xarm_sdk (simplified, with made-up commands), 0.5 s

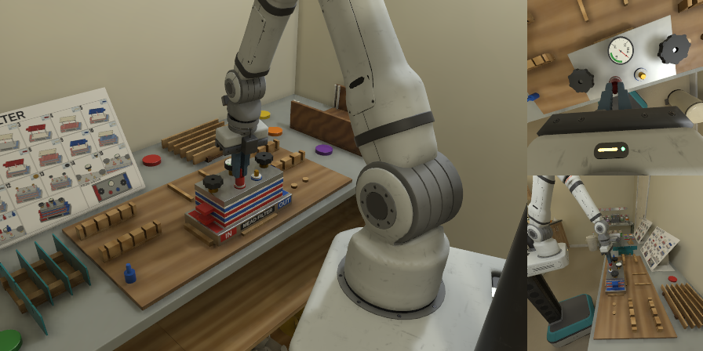R 442 -279 165, 11 -9 -99, -60 -80 0, 9. Base. Camera 55 580 703, 31 -81 -50, -93 -36 1
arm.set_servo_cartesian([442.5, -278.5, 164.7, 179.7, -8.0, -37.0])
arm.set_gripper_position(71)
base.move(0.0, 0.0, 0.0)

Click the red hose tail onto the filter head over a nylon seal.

arm.set_servo_cartesian([442.2, -278.3, 150.9, 179.8, -8.0, -37.0])
arm.set_gripper_position(0)
